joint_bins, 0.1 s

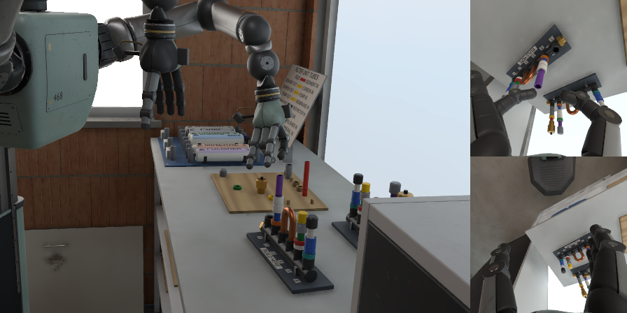R joints 142 25 -103 127 -68 43 105, 360 -67 361, 0 0 -100, 0 100 0, 126, tips 0 -75 145, 23 74 147, 0 74 147, -23 74 147. L joints 113 41 -110 107 -69 6 50, 572 181 218, 22 -12 -97, 28 96 -5, 34, tips 0 27 129, 23 -101 130, 0 -25 130, -23 -102 129. Torso joints 800. Base. Camera 711 -1074 573, -18 95 -27, 98 20 4

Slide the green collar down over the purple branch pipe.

128 128 128 128 128 128 128 255 128 128 128 128 128 128 128 128 128 128 128 128 128 141 126 135 127 125 121 74 128 128 127 128 128 128 128 128 128 128 128 128 128 128 128 128
